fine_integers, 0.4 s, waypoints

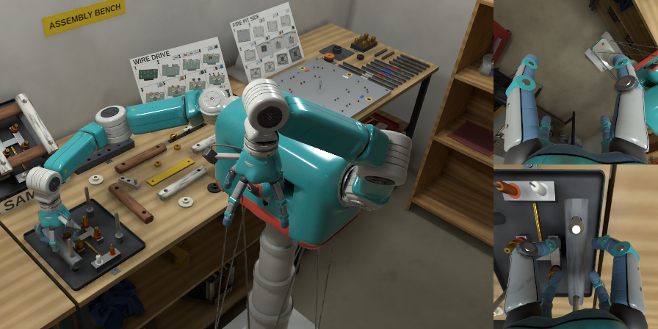R 554 -382 85, -1 10 -100, 72 -69 -7, 65, tips 0 -39 123, 39 0 123, 0 39 123, -39 0 123. L 434 237 576, 0 0 -100, 0 -100 0, 126, tips 0 73 123, 73 0 123, 0 -73 123, -73 0 123. Base. Camera 1003 702 1240, -59 -52 -62, -69 72 6
55439,-38196,8537,-28109,-11859,-476,6485,0,-3926,12283,3924,0,12270,0,3899,12310,-3903,0,12323,43352,23680,57622,31396,10,71,12610,0,7272,12312,7280,0,12308,0,-7276,12310,-7277,0,12309,0,0,0

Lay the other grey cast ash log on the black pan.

52548,-40961,18537,-28820,-10209,-519,6528,0,-3916,12283,3947,0,12274,0,3921,12312,-3944,0,12323,43352,23675,57604,31404,-13,1,12610,0,7273,12311,7281,0,12307,0,-7279,12308,-7280,0,12308,41,6,-12
